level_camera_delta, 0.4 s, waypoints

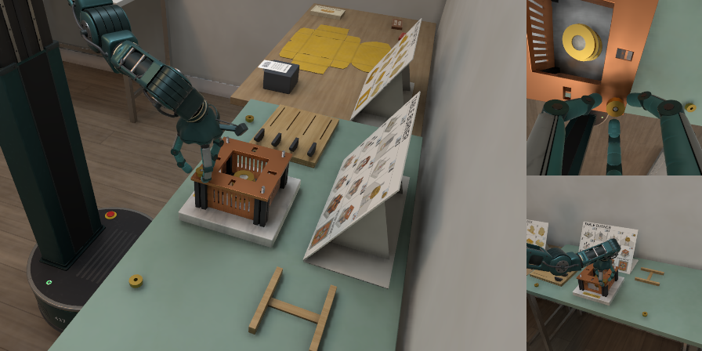R -108 627 809, 0 100 0, -62 0 -79, 42, tips 0 -29 152, 25 15 152, -26 15 153. Base. Camera 768, 3 62 78, 100 -5 0

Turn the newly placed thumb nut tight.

R500500500500476500499t500501500i499500500m501499500 B500500500
